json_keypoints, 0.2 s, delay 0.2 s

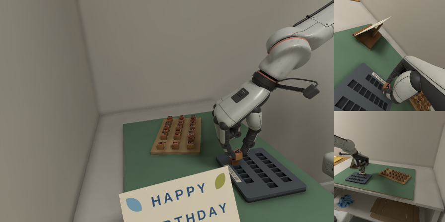R 556 -64 83, -11 -18 -98, 99 -14 -9, 6, tips 21 45 176, 23 81 178, 9 64 90, -14 60 80, -31 59 72. Base. Camera 890 456 431, -25 -91 -34, -95 30 -9
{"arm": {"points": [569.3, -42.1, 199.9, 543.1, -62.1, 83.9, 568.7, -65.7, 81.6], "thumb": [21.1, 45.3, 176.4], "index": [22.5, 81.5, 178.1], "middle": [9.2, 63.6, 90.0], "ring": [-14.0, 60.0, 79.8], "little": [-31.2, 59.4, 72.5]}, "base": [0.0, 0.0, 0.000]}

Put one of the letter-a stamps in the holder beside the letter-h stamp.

{"arm": {"points": [569.3, -40.5, 197.1, 544.6, -60.0, 80.9, 564.4, -62.7, 78.9], "thumb": [23.2, 65.3, 170.6], "index": [25.5, 62.8, 171.3], "middle": [9.1, 62.9, 90.3], "ring": [-14.2, 60.3, 79.5], "little": [-30.5, 58.9, 72.8]}, "base": [0.0, -0.1, 0.000]}
